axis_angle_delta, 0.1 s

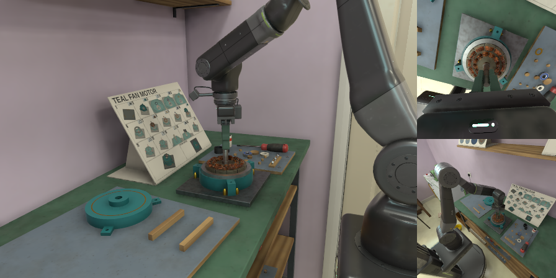R 496 -174 130, 0 0 -100, 38 -92 0, 12. Base. Camera 187 648 403, 39 -88 -28, -92 -40 -3

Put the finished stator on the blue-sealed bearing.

position: 0.0 0.0 0.1; rotation: -0.93 0.34 0.11 0.1; gripper: 0.0
base: 0.0 0.0 0.0
